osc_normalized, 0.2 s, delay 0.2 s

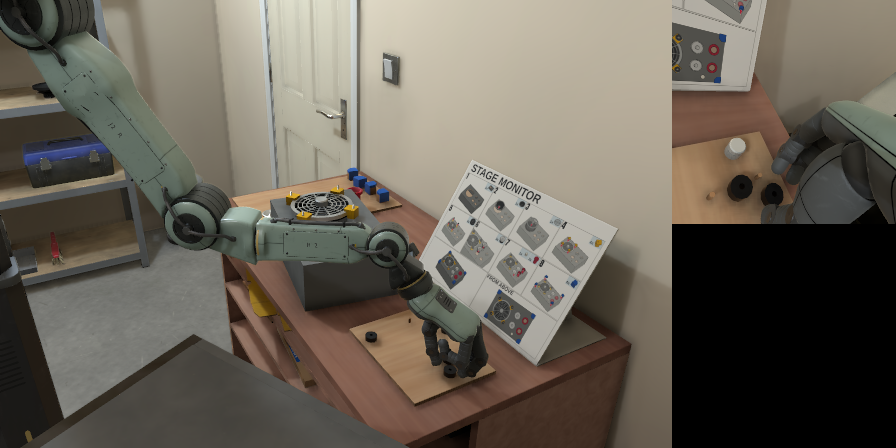R 566 -462 41, 0 0 -100, 50 -87 0, 33, tips 20 30 149, 31 83 150, 8 82 150, -13 49 80. Base. Camera -69 -1046 747, 49 75 -45, 83 -56 -2

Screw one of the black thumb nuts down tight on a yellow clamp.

[0.001, 0.001, -0.019, 0.000, 0.000, 0.000, 0.58, 0.000, 0.014, -0.003, 0.000, -0.010, 0.000, 0.000, -0.011, 0.000, 0.000, 0.000, -0.010, 0.000, 0.000, 0.000]
